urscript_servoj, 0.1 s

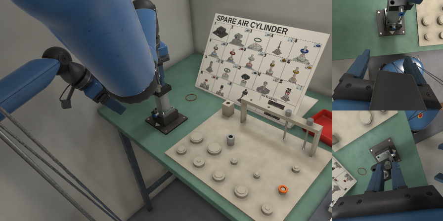R joints -41 27 70 0 -98 -24, 471 124 986, 0 -1 -100, -91 42 0, 21. L joints 11 -29 121 18 -67 -37, 354 205 954, 46 -20 -86, -39 -92 0, 80. Torso joints 845. Base. Camera -8 -416 1431, 53 58 -61, 64 -75 -15
servoj([-0.7157, 0.4777, 1.2261, -0.0011, -1.7103, -0.4243]) # right
rq_move(199) # right
servoj([0.1933, -0.5105, 2.1123, 0.3123, -1.1709, -0.6505]) # left
rq_move(38) # left
set_torso([0.845])
set_base([0.000, 0.000, 0.0000])

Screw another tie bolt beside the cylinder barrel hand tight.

servoj([-0.7162, 0.4782, 1.2239, -0.0025, -1.7088, -0.9301]) # right
set_base([0.000, 0.000, -0.0002])
